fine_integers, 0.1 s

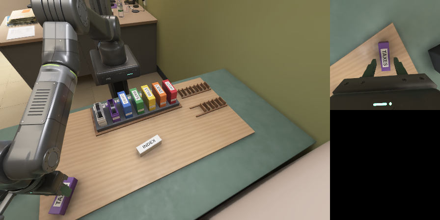R 719 -312 73, -1 0 -100, -44 -90 0, 50. Base. Camera 942 -89 575, -59 31 -75, 42 91 4
71903,-31249,7278,-30582,7111,138,4972,0,0,0

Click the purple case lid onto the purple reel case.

71995,-31228,6674,-30604,7109,77,4972,2,10,2
